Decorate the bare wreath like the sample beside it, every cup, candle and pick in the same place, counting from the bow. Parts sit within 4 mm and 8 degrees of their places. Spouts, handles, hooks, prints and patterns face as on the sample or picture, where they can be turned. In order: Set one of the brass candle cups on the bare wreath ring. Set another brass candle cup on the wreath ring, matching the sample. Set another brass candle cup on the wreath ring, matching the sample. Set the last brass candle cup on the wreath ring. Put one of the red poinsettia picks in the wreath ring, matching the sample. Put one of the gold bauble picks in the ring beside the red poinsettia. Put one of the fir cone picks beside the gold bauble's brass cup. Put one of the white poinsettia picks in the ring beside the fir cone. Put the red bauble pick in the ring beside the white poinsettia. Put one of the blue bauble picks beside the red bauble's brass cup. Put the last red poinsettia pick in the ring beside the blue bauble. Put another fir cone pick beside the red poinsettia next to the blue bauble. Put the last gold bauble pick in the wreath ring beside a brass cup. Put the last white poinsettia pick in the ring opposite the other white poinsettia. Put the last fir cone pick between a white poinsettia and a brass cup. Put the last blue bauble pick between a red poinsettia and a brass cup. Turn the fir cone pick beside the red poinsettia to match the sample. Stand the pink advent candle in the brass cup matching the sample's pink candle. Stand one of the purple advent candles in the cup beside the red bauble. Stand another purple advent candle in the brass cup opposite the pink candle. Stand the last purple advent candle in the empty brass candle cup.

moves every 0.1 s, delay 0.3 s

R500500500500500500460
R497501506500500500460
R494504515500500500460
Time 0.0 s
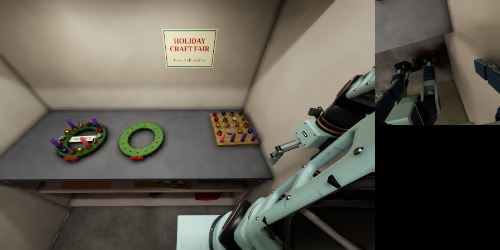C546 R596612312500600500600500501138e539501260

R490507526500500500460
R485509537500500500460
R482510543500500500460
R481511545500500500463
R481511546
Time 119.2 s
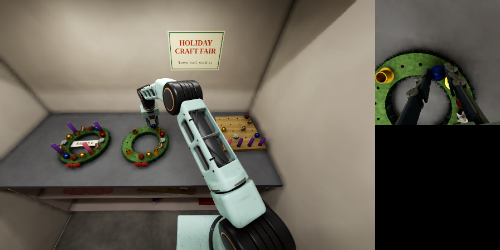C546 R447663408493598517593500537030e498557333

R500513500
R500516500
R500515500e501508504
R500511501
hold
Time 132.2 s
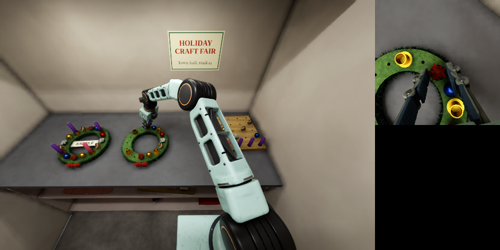C546 R436664410471594518552500585038e509560338

R500516500
R500515500
R500512500
R500509500
R500507500
R500505500
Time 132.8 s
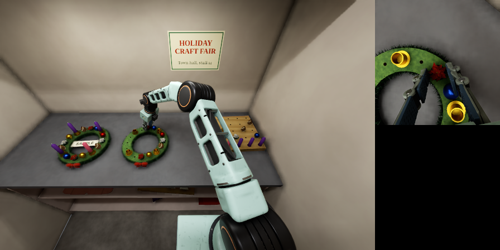C546 R436667410470594518552500585038e508562339

R500504500
hold
hold
R500502500500500500511
R500501500
R500500500
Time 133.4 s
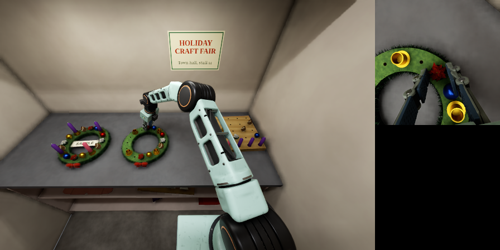C546 R436667410471594518552500585038e508562339

hold
hold
hold
hold
hold
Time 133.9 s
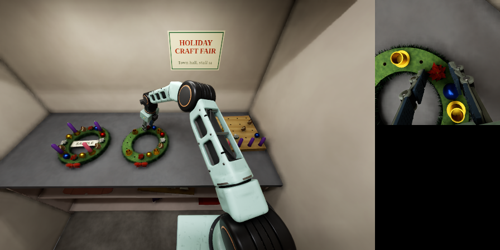C546 R437667409471594518552500585049e509561339

R500490500
R501478500
R504467500
R511464501499502499500
R528468503499506500500
R544478503500510500500
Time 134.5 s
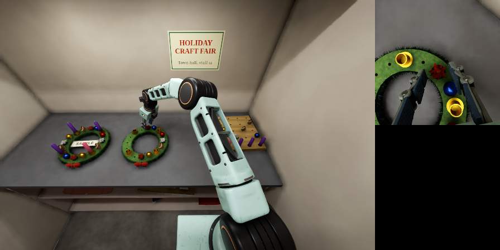C546 R437659409471594518552500585049e510556337

R553490504500513500500
R553497504500515500500
R554501504499515500500
R556501504499515500500
R555501505500515499500
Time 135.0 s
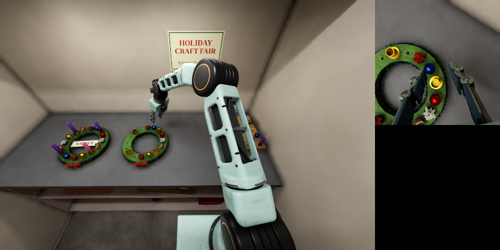C546 R460649411475594524568500573049e522541332

R554501504500515499500
R555501504500516500500
R557501504500516500500e519492494
R555502504499515499500
R555501504499515499500
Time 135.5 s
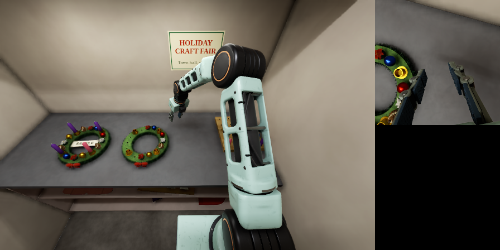C546 R490649413482594530586500550049e532533327

R555501504500516500500
R556501504500516500500
R556501503500515499500
R555502503500515499500
R554501504500515500500
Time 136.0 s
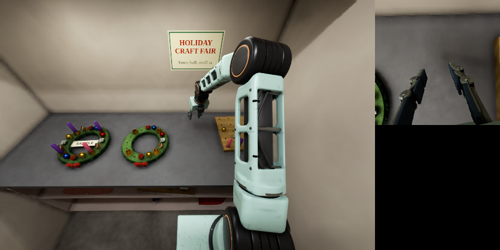C546 R521650416492594533597500523049e541530325

R555501504500516500500
R556501504500516500500
R554501504500515499500
R555501504500515499500
R554501503500515500500
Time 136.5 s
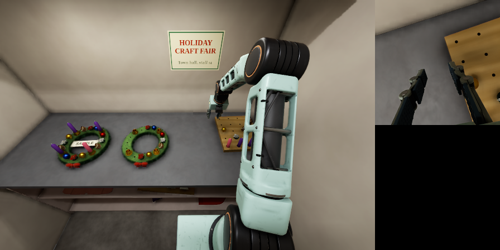C546 R551650417502594534600500494049e549531324

R555501503500516500500
R555501503500515499500
R555501504500515499500
R554501504500515500500
R553501503501515500500
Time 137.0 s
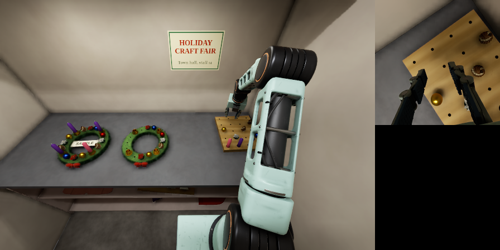C546 R582651419512594532594500465049e556536327

R552501503501513499500
R540501502500508499500
R528501501500505500500
R513501501
R504500501
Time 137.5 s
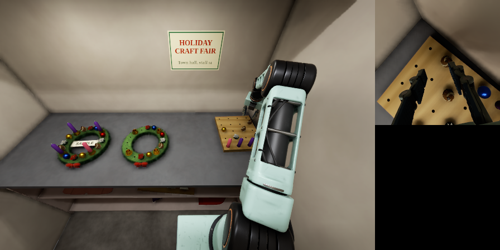C546 R609652421519594528583500444049e565545330

hold
hold
R500511500
R499521501
R499529501
